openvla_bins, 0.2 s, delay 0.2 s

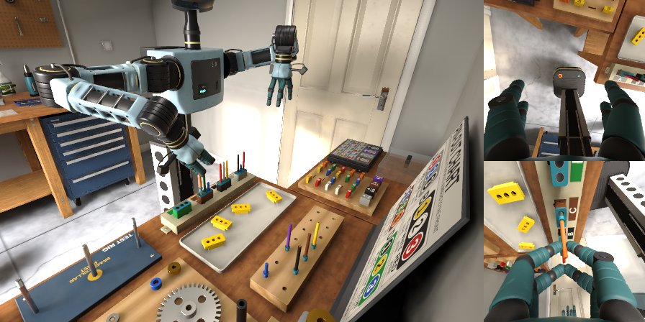R -112 17 708, 31 51 80, -77 -36 53, 2, tips 19 -9 130, 19 9 132, -19 5 125, -19 -5 126. L 148 -240 959, -2 89 46, -48 39 -78, 112, tips 19 66 131, 19 -66 131, -19 -66 131, -19 66 131. Base. Camera 482, 2 -89 -46

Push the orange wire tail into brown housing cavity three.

128 131 130 128 128 128 0 128 128 128 128 128 128 128 128 128 128 128 128 128 128 128 128 128 128 255 128 128 128 128 128 128 128 128 128 128 128 128 128 128 128
